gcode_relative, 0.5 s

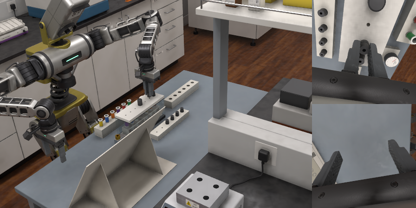R 380 -380 122, 0 0 -100, -100 0 0, 80. L 425 151 152, 0 0 -100, -100 0 0, 15. Base. Camera 1506 -1112 1071, -55 66 -51, 79 60 -7

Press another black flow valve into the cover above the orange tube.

T1 G91 G1 X0.0 Y0.0 Z0.0 A0.0 B0.0 C0.0 S80.7
T2 G91 G1 X-0.2 Y0.3 Z-15.0 A0.0 B0.0 C0.0 S6.7
